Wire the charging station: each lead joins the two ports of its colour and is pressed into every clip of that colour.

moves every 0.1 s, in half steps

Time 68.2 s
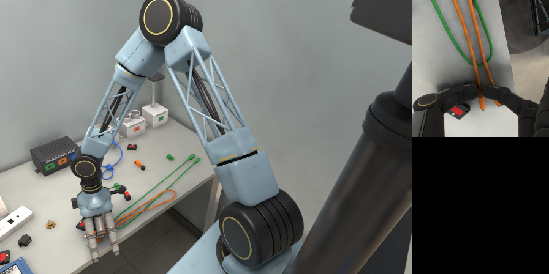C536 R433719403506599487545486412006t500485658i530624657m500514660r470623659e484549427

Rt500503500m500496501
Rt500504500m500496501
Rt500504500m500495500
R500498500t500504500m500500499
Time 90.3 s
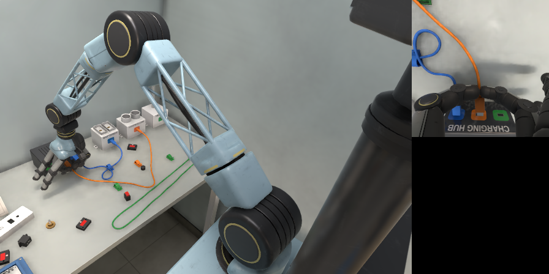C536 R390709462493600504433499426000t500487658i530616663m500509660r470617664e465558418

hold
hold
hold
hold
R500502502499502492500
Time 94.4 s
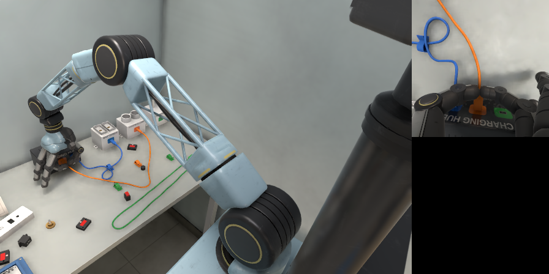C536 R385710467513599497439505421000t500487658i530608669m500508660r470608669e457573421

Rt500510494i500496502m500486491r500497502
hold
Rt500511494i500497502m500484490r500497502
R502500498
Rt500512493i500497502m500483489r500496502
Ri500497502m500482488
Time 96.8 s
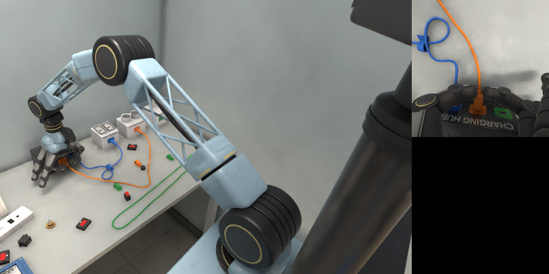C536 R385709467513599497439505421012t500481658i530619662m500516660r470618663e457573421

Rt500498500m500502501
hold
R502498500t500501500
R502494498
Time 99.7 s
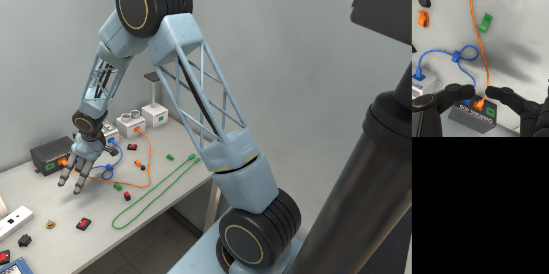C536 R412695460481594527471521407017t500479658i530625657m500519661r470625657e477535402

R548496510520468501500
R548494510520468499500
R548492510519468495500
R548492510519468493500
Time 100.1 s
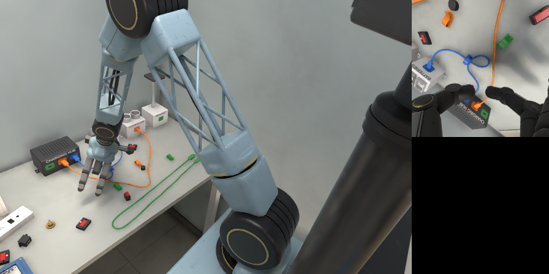C536 R421694462474590535494534406017t500479658i530625657m500519661r470625657e474532392

R548494510517468491500
R548494510514468489500
R549494512512468486500
R549498512512470484500
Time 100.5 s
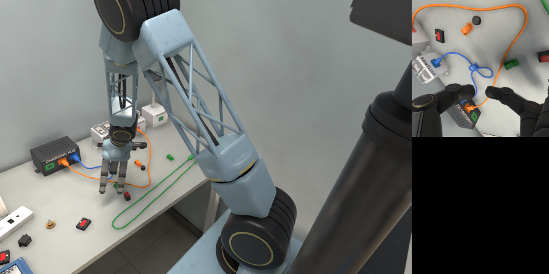C536 R431693464472588537519543412017t500479658i530625657m500519661r470625657e472531386

R547504512509468482500
R546510511505468483500
R547512514503470481500
R545514513501470482500
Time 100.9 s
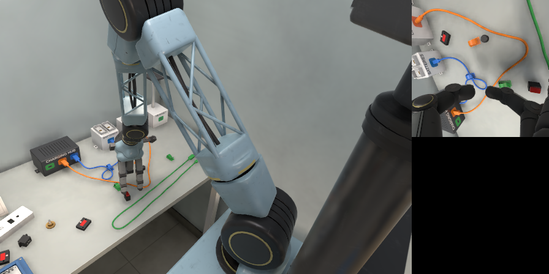C536 R441694467475590536544543421017t500479658i530625657m500519661r470625657e474531389

R534514507499474484500
R527510506498482486500
R521510505496486488500e554492556
R519508507496486490500e559494559
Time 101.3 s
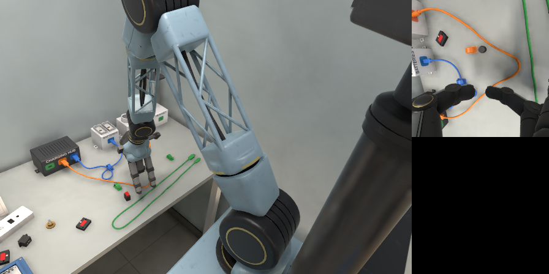C536 R447697468480593531559537429017t500479658i530625657m500519661r470625657e481530398

R516508510497486492500e526500532
R515506506497486492500e485508496
R516510501494486491500
R518512501494488491500
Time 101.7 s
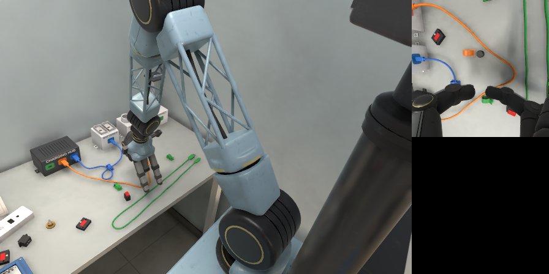C536 R451699469482595527569532434017t500479658i530625657m500519661r470625657e481531399

R521512505496488490500
R526520508494480487500
R532532511489474484500
R536540510483472483500
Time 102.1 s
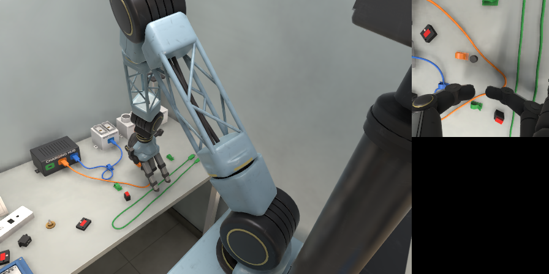C536 R456703470487597520579522443017t500479658i530625657m500519661r470625657e473536398

R536540512481474483500
R534538511481474483500
R528536510481476485500
R521526507486484488500
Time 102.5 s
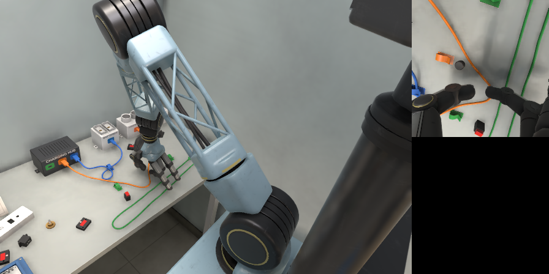C536 R463711472497600505590505457017t500479658i530625657m500519661r470625657e464547403

R515514506490490491500
R506506501
hold
hold
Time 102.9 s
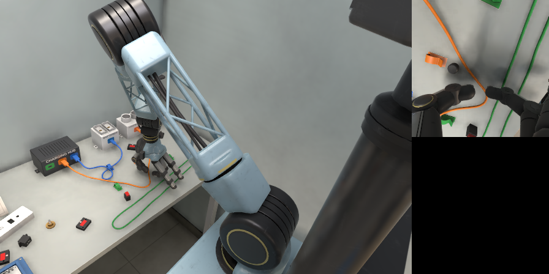C536 R465713472500600500592500461017t500479658i530625657m500519661r470625657e462550405

hold
R498506498
R498514498
R498522500
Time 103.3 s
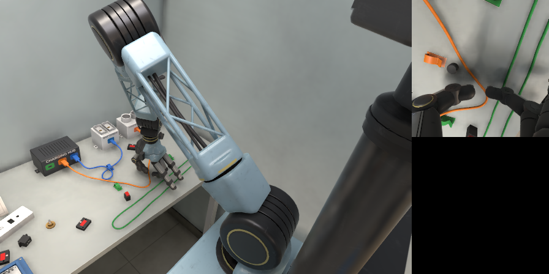C536 R465714472500600500592500461017t500479658i530625657m500519661r470625657e462551405

R498524500
R498522500
R498516500
R500510500
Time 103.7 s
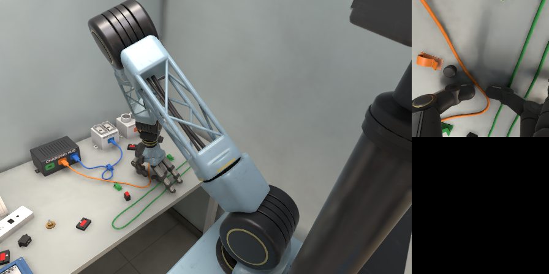C536 R465719472500600500592500461017t500479658i530625657m500519661r470625657e461554408

R502506500
hold
hold
Rt500502500m500498500
Rt500505500m500495500
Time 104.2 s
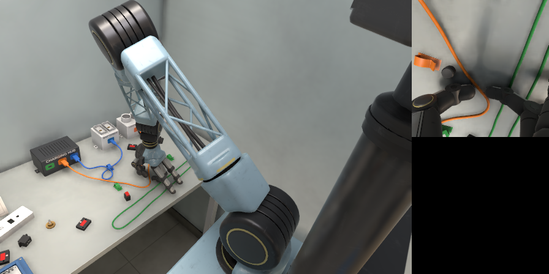C536 R465720472500600500592500461016t500479658i530625657m500518660r470625657e461554408

hold
Rt500504500m500495500
Rt500504500m500495500
Rm500495500
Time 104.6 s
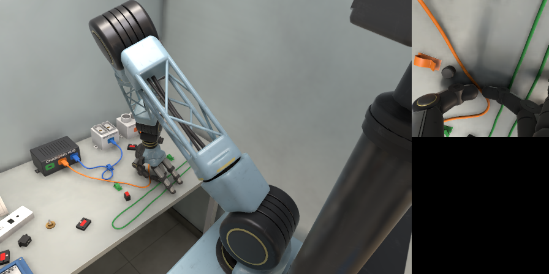C536 R465720472500600500592500461005t500484658i530625657m500512660r470625657e461554408

Rt500504500m500495500
Rt500504500m500494500
Rt500505500
Rt500505499m500494499
Rt500505499m500494499
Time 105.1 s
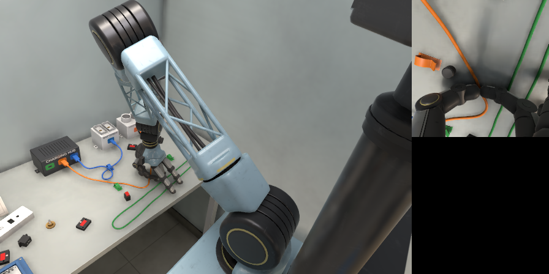C536 R465719472500600500592500461000t500488659i530625657m500508662r470625657e461554408

Rt500502498i500498502m500496497r500499501
Ri500495504m500495497r500497502
R500502500i500493506r500496503
R498496500i500494505
R498488500i500496504r500495504
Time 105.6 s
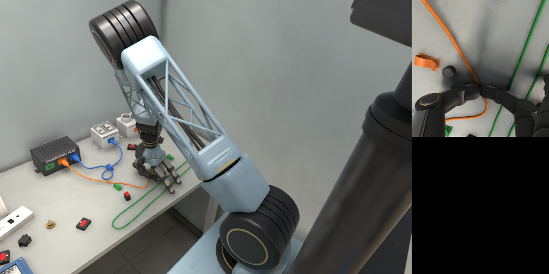C536 R465719472500600500592500461000t500487659i530619662m500508661r470621660e461554408

R500480500i500497502
R502472500
R500468500i500500499r500498502
R498472500i500499500
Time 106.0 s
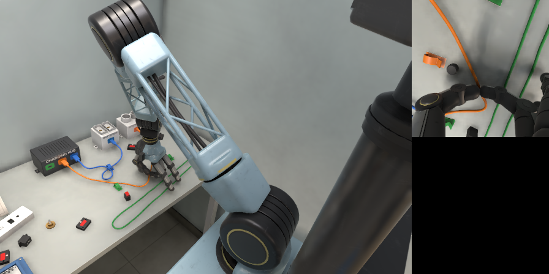C536 R465714472500600500592500461000t500487659i530616664m500508661r470617663e462551405

R500478500r500499501
R502490500498500500500i500500501
hold
hold
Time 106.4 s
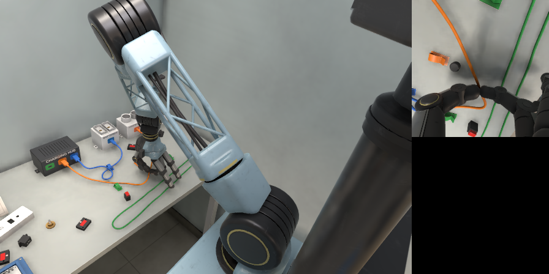C536 R465711472500600500592500461000t500487659i530617664m500508661r470616664e462549404

hold
R498490500500502498500i500501499
R496480503499506496500i500502498
R487472508499512494500
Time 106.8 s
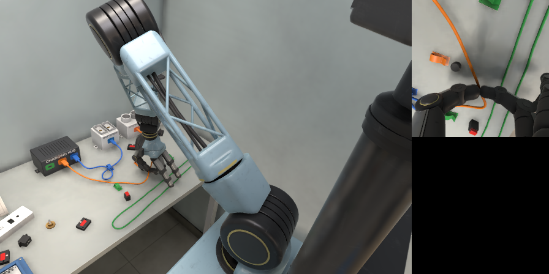C536 R465709472501600499591499459000t500487659i530617664m500508661r470616664e461549402

R478472516497518494500i500499500
R465480524497526492500i500498501
R458490527495532493500
R452500528495534493500
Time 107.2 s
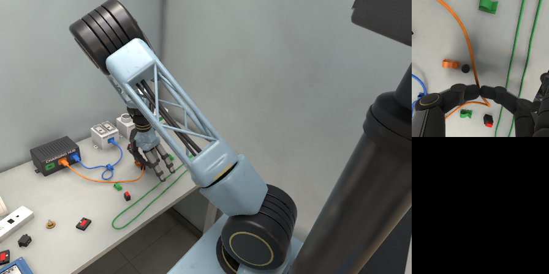C536 R458705476506600496583493444000t500487659i530615664m500508661r470616664e454554398

R454506528497534494500
R464516524497526496500
R474526516498518498500
R488534512500510500500
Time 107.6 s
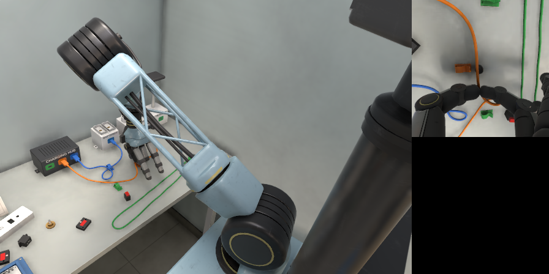C536 R451708481508599492570489430000t500487659i530615664m500508661r470616664e447564399

R495538505500506502500
R498530500
R498520500
R498508500
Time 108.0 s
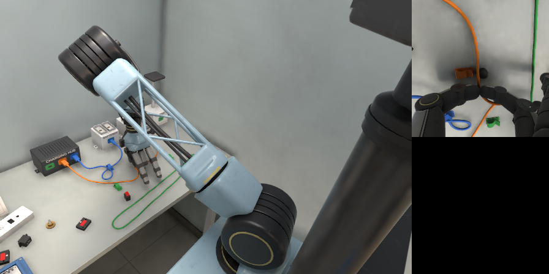C536 R450714482507599492568489428000t500487659i530615664m500508661r470616664e446568402

hold
hold
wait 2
R500502500
R500506502r500500499
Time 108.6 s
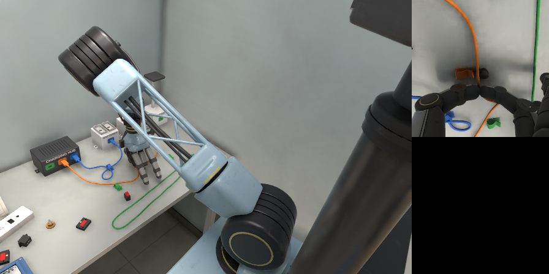C536 R450715482507599492568490428000t500487659i530615664m500508661r470616664e446568402

R499512504i500501500m500496498r500501499
R499516504i500502499
R499516504
R497516507r500501499
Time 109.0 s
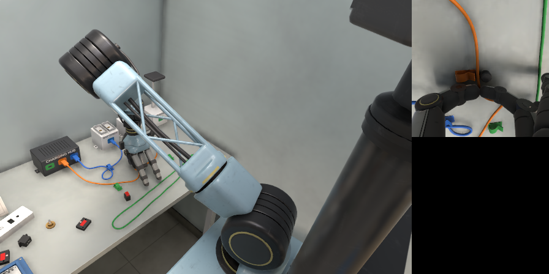C536 R449718483507599492568489428000t500487659i530617663m500508661r470617663e446571403

R492512512i500501499
R488508514r500501499
R485502517
R485500517
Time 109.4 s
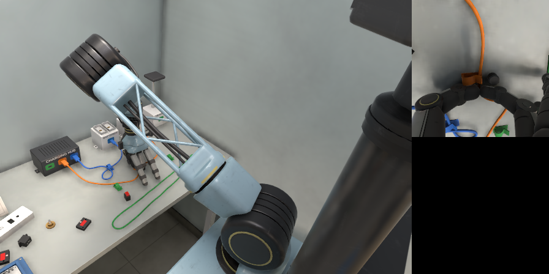C536 R447719486507599492568489428000t500487659i530618663m500508661r470618663e445574405

R481500519
R481500519
R481500517
R484500515i500501499
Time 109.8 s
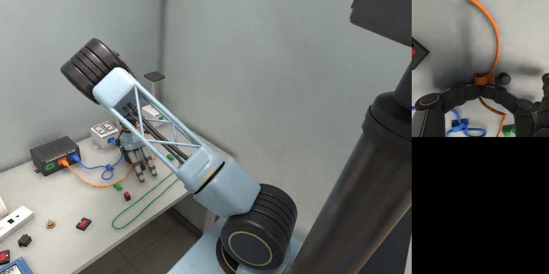C536 R444719489507599492568489428000t500487658i530618663m500508661r470618662e444577406

R488500510
R491500506
R494500503r500501499
hold
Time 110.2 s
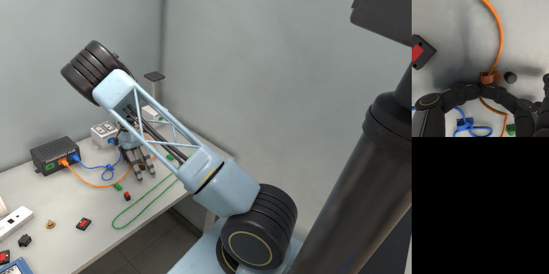C536 R442719491507599492568489428000t500487658i530619662m500508661r470618662e444578407

hold
hold
R504500497t500501499m500498498r500501500
R507500495t500497499i500503498m500503499r500503498
R505496495t500493499i500505496m500509499r500505496
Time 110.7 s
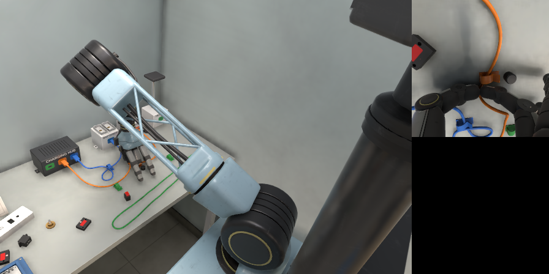C536 R442719490507599492568490428000t500487658i530620661m500508660r470620661e444577406

R502492498t500491501i500505496m500511500
R504480497502500502500t500493500m500510500r500503497e507478495
R505468495505500503500e512462488
R509454492507500507500m500502500
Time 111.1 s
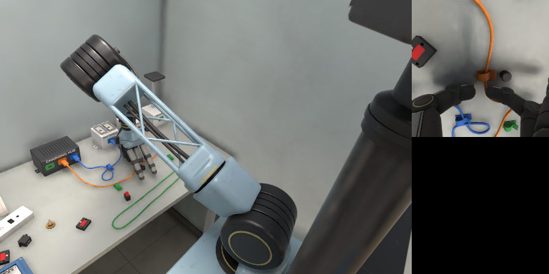C536 R443715490505600494568492428018t500479658i530625657m500520660r470624657e445573405

R511452490510500509500
R511460490509500507500m500499500
R509472492507500505500
R504488497
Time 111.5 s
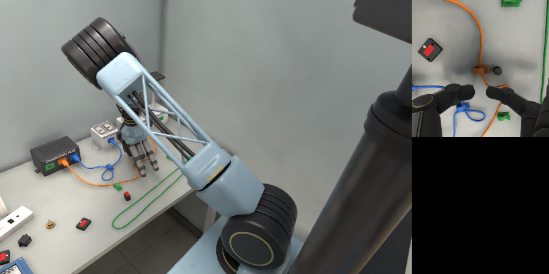C536 R445707488500600500569500427019t500478657i530625657m500520660r470624657e449563401

hold
R500500500
hold
R500498500500502500500
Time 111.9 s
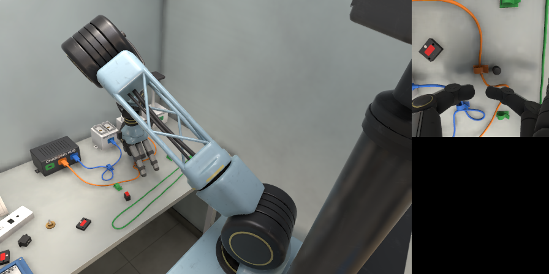C536 R445707488500600500569500427018t500478658i530625657m500519660r470624657e449562400

R502498502509506505500
R508496501517510507500
R518490499522520509500
R521486503520528511500
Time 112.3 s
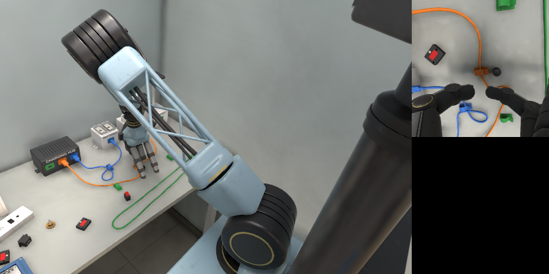C536 R446706488496599510562510423018t500478658i530625657m500519660r470624657e451558397

R523486504518532511500
R525484506518534511500
R525484504516534512500
R523484504516534513500
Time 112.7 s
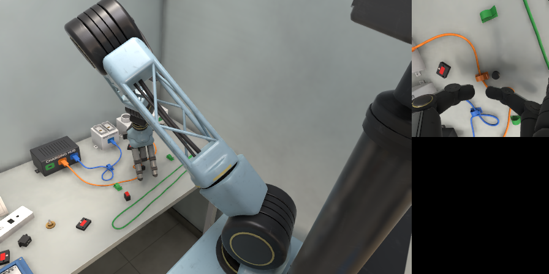C536 R451703490492597524541525412018t500478658i530625657m500519660r470624657e455551395

R525488506514534514500
R525488506512534514500
R521492505511532514500
R519494505510528512500
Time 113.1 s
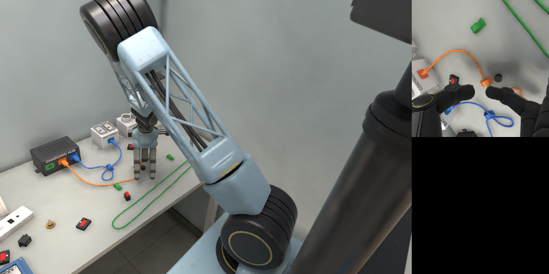C536 R456700491489593535516537408018t500478658i530625657m500519660r470624657e463544397

R521496505508526513500
R521498505506528513500e492502491
R521500507506528513500
R517500505507530515500e465520475
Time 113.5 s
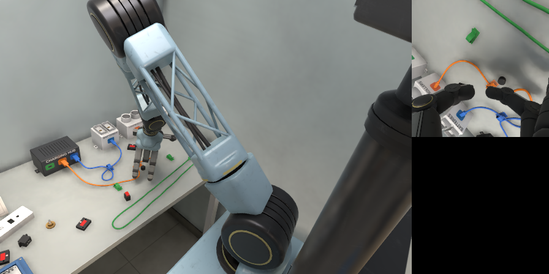C536 R460700492488590542494542409018t500478658i530625657m500519660r470624657e463543397

R524500508507534515500e477514486
R528498510505534517500e484512490
R526500508503534518500e491508497
R526500508499534516500e501502506
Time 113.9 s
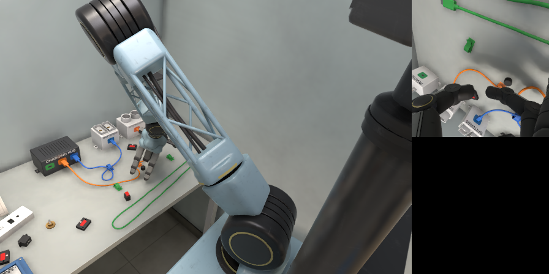C536 R465700494488587548467542416018t500478658i530625657m500519660r470624657e460545395

R528500510497536517500e511496514
R526500510496534515500e522490523
R526500508496534515500e533484527
R526498508494534515500e544480533
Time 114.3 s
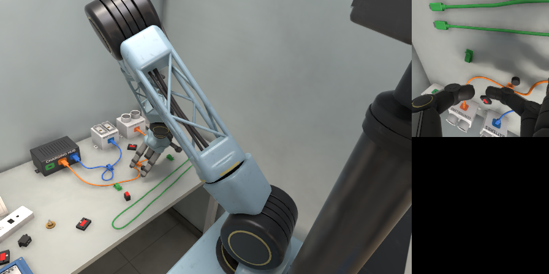C536 R471700496491587549442535426018t500478658i530625657m500519660r470624657e464544399

R526500508492534515500
R526500510490534516500
R524498510490534516500
R524498510490534514500
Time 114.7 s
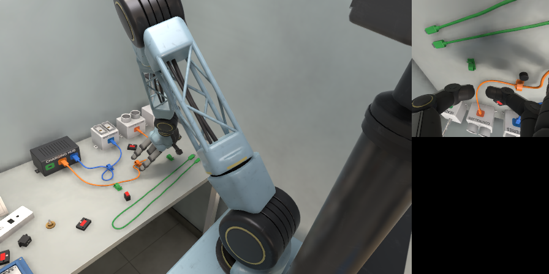C536 R476700498493589546422524442018t500478658i530625657m500519660r470624657e476539407

R522500509490532512500
R522500509488530510500
R521498507488528510500
R522498509489528510500
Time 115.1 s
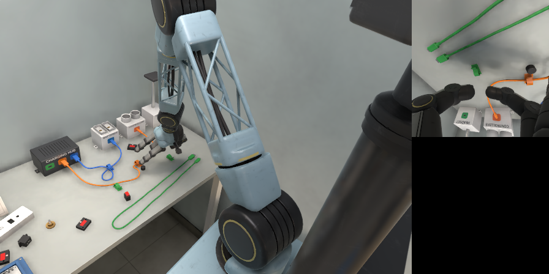C536 R481700499495591540410514459018t500478658i530625657m500519660r470624657e492535417

R519498507489528510500
R519500507488530510500e582496541
R524498508486532511500e584498541
R524500510483534509500e580504541
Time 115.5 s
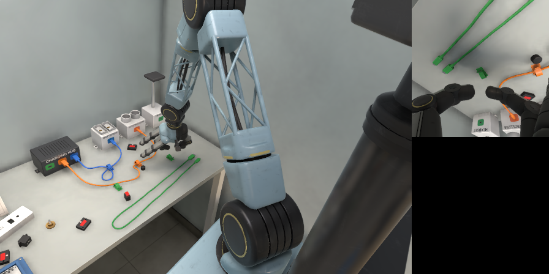C536 R485699501497594534402504479018t500478658i530625657m500519660r470624657e508534424

R522500511483534509500
R524500510483534509500
R526502508483534507500
R524504510483536505500
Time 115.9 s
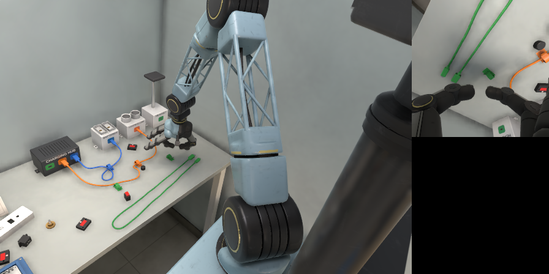C536 R490699503499597523400498504018t500478658i530625657m500519660r470624657e521535431

R522510511483536505500
R522514511483536505500
R524518510483536505500
R524522510482534503500
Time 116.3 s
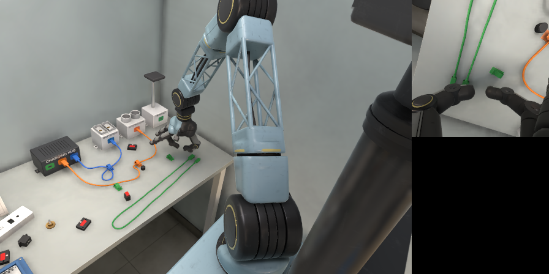C536 R495702505500599511405496530018t500478658i530625657m500519660r470624657e527540437

R524526510482534501500
R524526510484536501500
R526526510490538502500
R526524508496536501500
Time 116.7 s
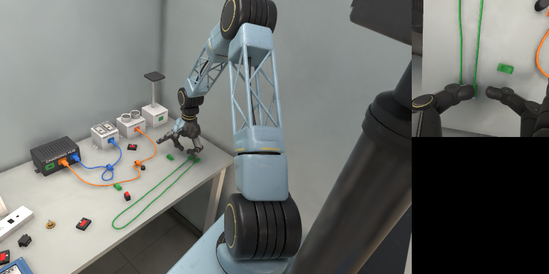C536 R500708506500600500416500554018t500478658i530625657m500519660r470624657e530546443

R519520505500528500500
R511514504502520500500
R507508503
R504502501500504500500
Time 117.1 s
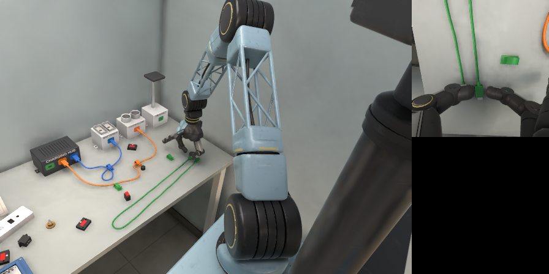C536 R503711508500600500425500566018t500478658i530625657m500519660r470624657e529548445

hold
hold
R499508496500502500500
R499518496500504500500
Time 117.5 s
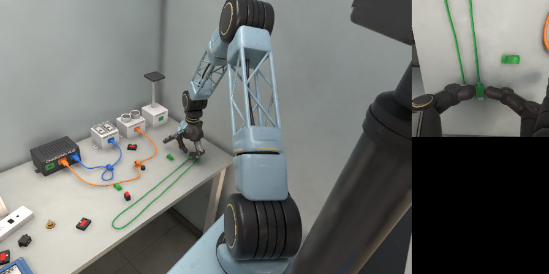C536 R503711507500600500426500567018t500478658i530625657m500519660r470624657e529548445

R501526496500504500500
R501528496500504500500
R499526496
R498520498
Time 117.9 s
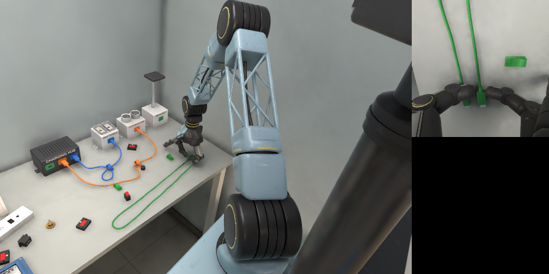C536 R503717506500600500428500569018t500478658i530625657m500519660r470624657e528552447

R500512500
R500506500
R500504500
hold
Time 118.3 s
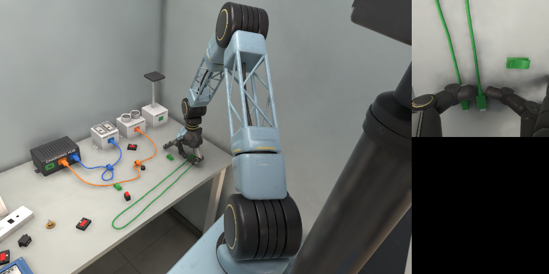C536 R503719507500600500428500569018t500478658i530625657m500519660r470624657e528553448

Rt500502500m500498500
Rt500505500m500495500
Rm500495500
Rt500504500m500495500
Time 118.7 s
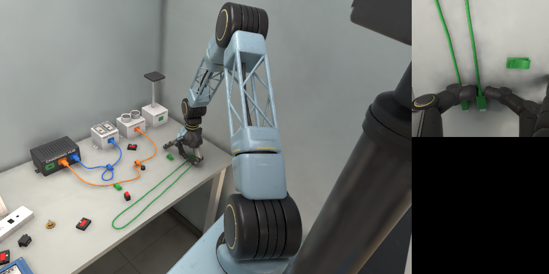C536 R503719507500600500428500569011t500481658i530625657m500516660r470624657e528553448

Rt500504500m500495500
Rm500495500
Rt500504500m500495500
Rt500504500m500495500
